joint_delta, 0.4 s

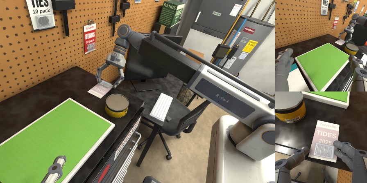R joints 6 96 234 35 -102 -19, 680 -101 340, -7 58 -81, 95 28 12, 57, tips 0 -36 145, 12 37 147, -12 39 146. L joints 46 101 64 71 -93 14, 549 350 488, 68 -66 -33, -68 -73 5, 126, tips 0 75 145, 12 -74 147, -12 -74 147. Torso joints 715. Camera 377 348 771, 24 -73 -64, -87 -46 20

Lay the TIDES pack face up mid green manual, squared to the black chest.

R499508501500491508506t500494502i500502500m500500502 L500501500500500501500
